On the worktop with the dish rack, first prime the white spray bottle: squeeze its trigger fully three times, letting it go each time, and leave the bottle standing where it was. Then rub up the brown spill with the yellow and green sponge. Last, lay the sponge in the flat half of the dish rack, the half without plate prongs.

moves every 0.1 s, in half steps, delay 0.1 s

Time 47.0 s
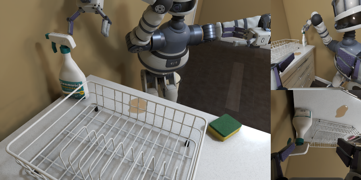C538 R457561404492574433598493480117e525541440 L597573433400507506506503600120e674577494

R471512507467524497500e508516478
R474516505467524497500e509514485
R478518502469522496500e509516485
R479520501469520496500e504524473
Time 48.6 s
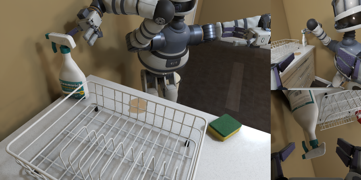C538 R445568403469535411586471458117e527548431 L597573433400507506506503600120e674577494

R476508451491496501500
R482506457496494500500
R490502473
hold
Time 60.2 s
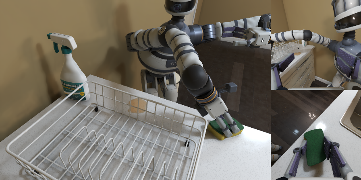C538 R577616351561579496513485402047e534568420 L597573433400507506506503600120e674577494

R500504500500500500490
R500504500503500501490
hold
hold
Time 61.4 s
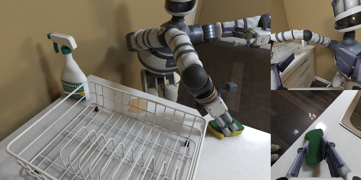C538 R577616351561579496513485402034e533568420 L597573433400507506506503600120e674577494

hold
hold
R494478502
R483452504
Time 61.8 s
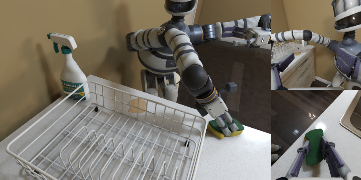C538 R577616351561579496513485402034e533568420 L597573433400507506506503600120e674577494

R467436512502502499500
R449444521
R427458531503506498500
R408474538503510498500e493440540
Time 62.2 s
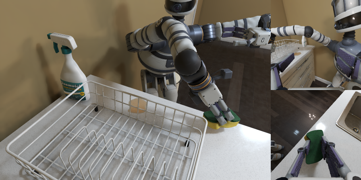C538 R569604353562579496512485402033e531561423 L597573433400507506506503600120e674577494

R394484542503514498500e492444543
R390490540503518501500
R386498538504522502500
R387502535504524502500
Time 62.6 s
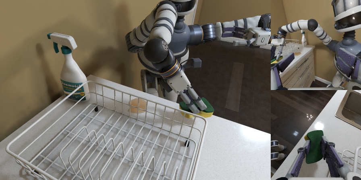C538 R548601361563577489500486401033e529549431 L597573433400507506506503600120e674576494

R386508533502528503500
R387512532500532504500e486474526
R394518531500534504500e491480523
R401522531500534504500e492484517
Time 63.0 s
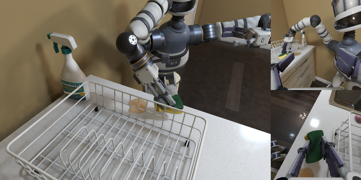C538 R526603368559578477479486403033e524542438 L597573433400507506506503600120e674576494

R416524525500530504500
R435520518499526506500
R463514509500516504500
hold
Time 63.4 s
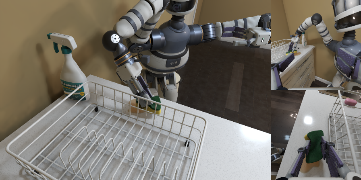C538 R510607373551578465461485409033e522539441 L597573433400507506506503600120e674576494

hold
hold
hold
hold
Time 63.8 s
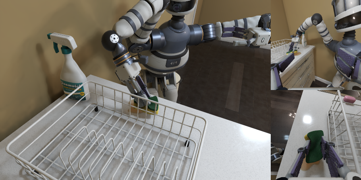C538 R510607373550579465460485410033e522539441 L597573433400507506506503600120e674576494

hold
hold
hold
hold
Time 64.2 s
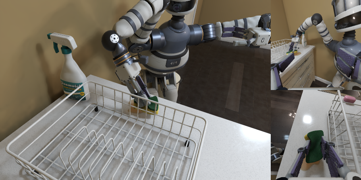C538 R510607373550579465460485409033e522539441 L597573433400507506506503600120e674576494

hold
hold
hold
hold
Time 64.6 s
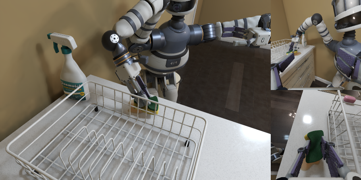C538 R510607373550579465460485409033e522539441 L597573433400507506506503600120e674576494

hold
hold
hold
hold
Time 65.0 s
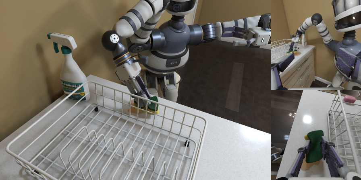C538 R510607373550579465460485409033e522539441 L597573433400507506506503600120e674576494

hold
hold
hold
hold
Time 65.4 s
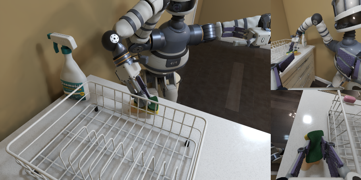C538 R510607373550579465460485409033e522539441 L597573433400507506506503600120e674576494

hold
hold
hold
hold
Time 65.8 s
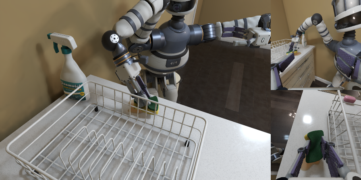C538 R510607373550579465460485409033e522539441 L597573433400507506506503600120e674576494

hold
hold
hold
hold
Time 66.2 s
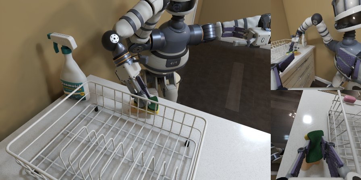C538 R510607373550579465460485409033e522539441 L597573433400507506506503600120e674576494

hold
hold
hold
hold
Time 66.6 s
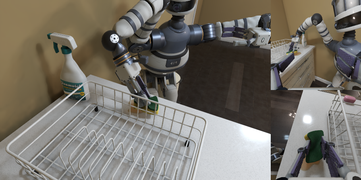C538 R510607373550579465460485409033e522539441 L597573433400507506506503600120e674576494

hold
hold
hold
hold
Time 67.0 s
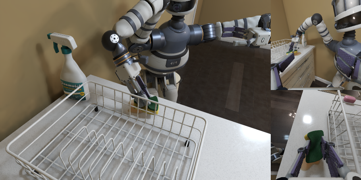C538 R510607373550579465460485409033e522539441 L597573433400507506506503600120e674576494

hold
hold
hold
hold
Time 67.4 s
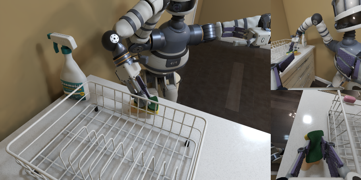C538 R510607373550579465460485409033e522539441 L597573433400507506506503600120e674576494

hold
hold
hold
hold
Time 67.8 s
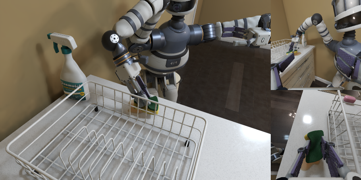C538 R510607373550579465460485409033e522539441 L597573433400507506506503600120e674576494

hold
hold
hold
hold
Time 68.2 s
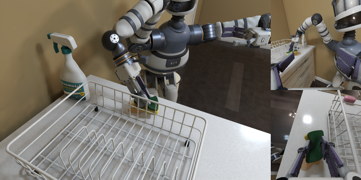C538 R510607373550579465460485409033e522539441 L597573433400507506506503600120e674576494

hold
hold
hold
hold
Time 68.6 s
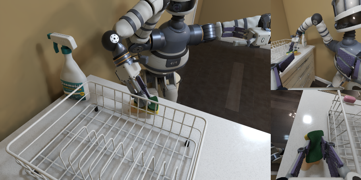C538 R510607373550579465460485409033e522539441 L597573433400507506506503600120e674576494

hold
hold
hold
hold
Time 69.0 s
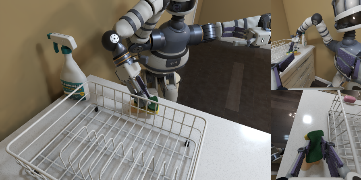C538 R510607373550579465460485409033e522539441 L597573433400507506506503600120e674576494

hold
hold
hold
hold
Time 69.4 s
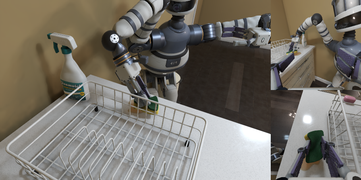C538 R510607373550579465460485409033e522539441 L597573433400507506506503600120e674576494

hold
hold
hold
hold
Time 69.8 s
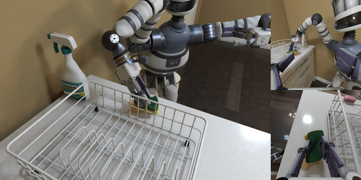C538 R510607373550579465460485409033e522539441 L597573433400507506506503600120e674576494

hold
hold
hold
hold
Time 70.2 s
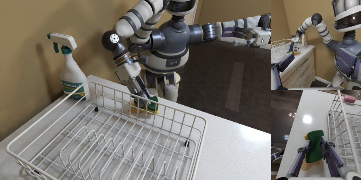C538 R510607373550579465460485409033e522539441 L597573433400507506506503600120e674576494

hold
hold
hold
hold
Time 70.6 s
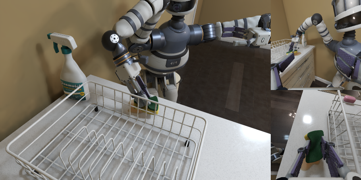C538 R510607373550579465460485409033e522539441 L597573433400507506506503600120e674576494

hold
hold
hold
hold
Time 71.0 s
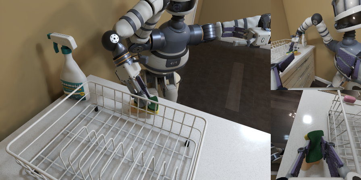C538 R510607373550579465460485409033e522539441 L597573433400507506506503600120e674576494

hold
hold
hold
hold
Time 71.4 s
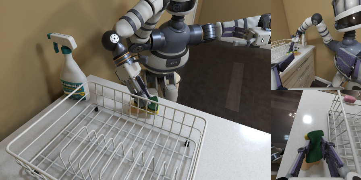C538 R510607373550579465460485409033e522539441 L597573433400507506506503600120e674576494

hold
R499520503e512514490
R497540507e522524479
R498550508e518524476
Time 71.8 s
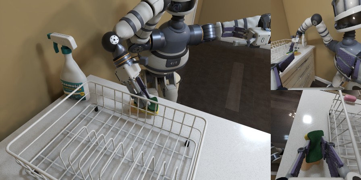C538 R510610373550579465460486410033e523540440 L597573433400507506506503600120e674576494

R497544509499500503500
R489530524
R483518540
R473510558e496490512
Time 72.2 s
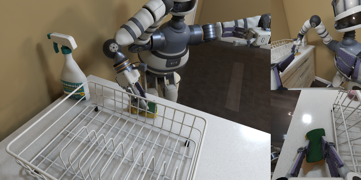C538 R508616376550579464460484410034e525543438 L598573433400507506506503600120e674576494

R467508567e508500505
R464508562e510508493
R469508544e506516484
R481508507e499516479
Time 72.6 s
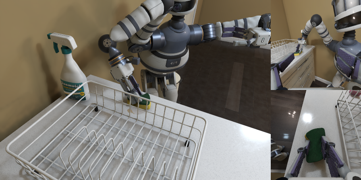C538 R502616387550579463460483410034e526541440 L597573433400507506506503600120e674576494

R497508473e499518477
R515506445e501520476
R524506434e506522477
R524506434e504522476
